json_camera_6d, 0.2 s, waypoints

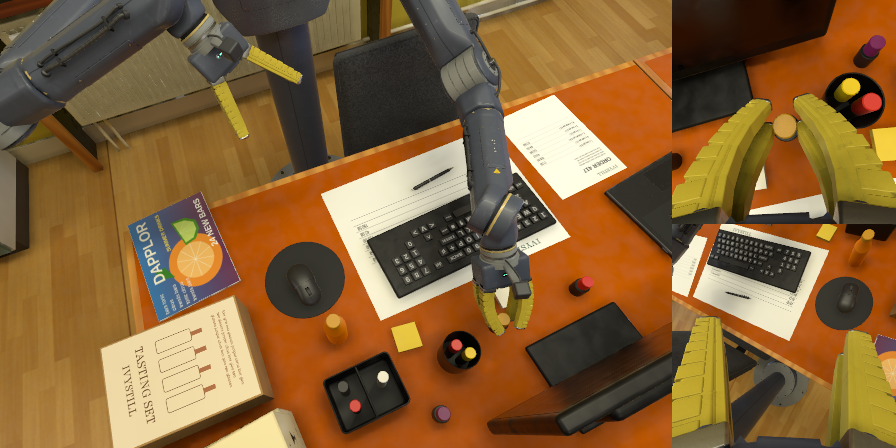R -119 -212 761, 60 57 57, -69 72 1, 110. L 335 199 820, 22 91 34, -97 25 -4, 21. Camera 1754, -7 -45 -89
{"right": {"position": [-0.119, -0.212, 0.761], "rotation": [0.402, 0.400, -0.824, -0.692, 0.722, 0.012], "gripper": 0.110}, "left": {"position": [0.335, 0.199, 0.820], "rotation": [0.123, 0.324, -0.938, -0.967, 0.250, -0.041], "gripper": 0.021}}

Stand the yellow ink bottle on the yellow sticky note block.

{"right": {"position": [-0.119, -0.212, 0.761], "rotation": [0.402, 0.400, -0.824, -0.693, 0.721, 0.012], "gripper": 0.110}, "left": {"position": [0.289, 0.175, 0.828], "rotation": [0.091, 0.337, -0.937, -0.979, 0.202, -0.023], "gripper": 0.014}}
